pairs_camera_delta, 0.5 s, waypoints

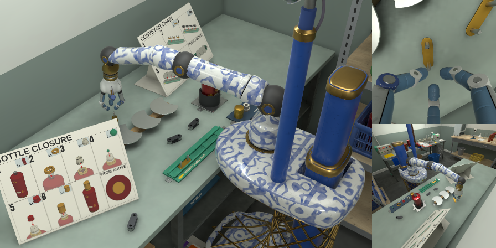R -315 -78 1947, -8 74 67, -95 -26 17, 22, tips 0 -19 147, 17 9 146, -16 9 147. Base. Camera 1253, 0 -77 -64

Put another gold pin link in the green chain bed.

position x=+5 y=+31 z=+33 rotation rx=+0.0 ry=-1.6 rz=-2.5 grip=+1 index index_x=+0 index_y=+0 index_z=+0 middle middle_x=+0 middle_y=+0 middle_z=+0 | base forward=+0 left=+0 turn_left=+0.0
